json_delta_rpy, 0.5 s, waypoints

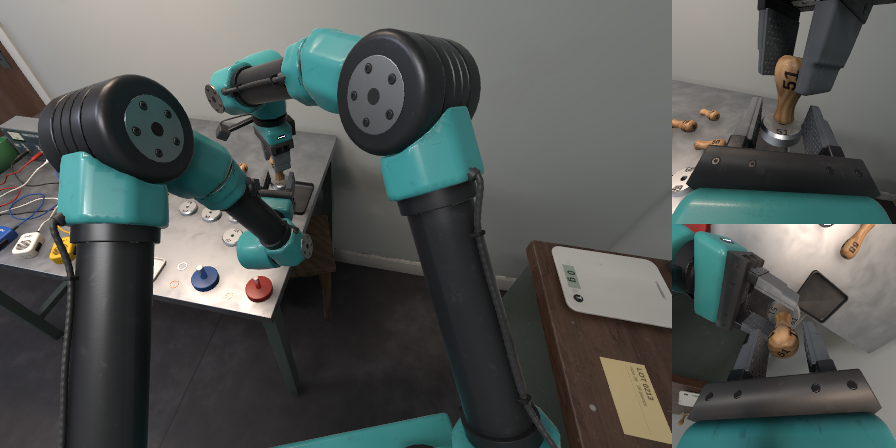R 675 17 234, 0 0 -100, 93 37 0, 45. L 667 19 180, 94 -28 20, -29 -96 0, 51. Camera 47 -13 699, 65 -11 -75, -17 -99 0

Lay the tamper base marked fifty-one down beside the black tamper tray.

{"right": {"position": {"x": -0.5, "y": 0.0, "z": -1.7}, "rotation": {"roll": -0.1, "pitch": 0.1, "yaw": -56.0}, "grip": 0.24}, "left": {"position": {"x": 0.2, "y": 0.1, "z": 0.1}, "rotation": {"roll": 0.0, "pitch": 0.1, "yaw": 0.0}, "grip": 0.41}}
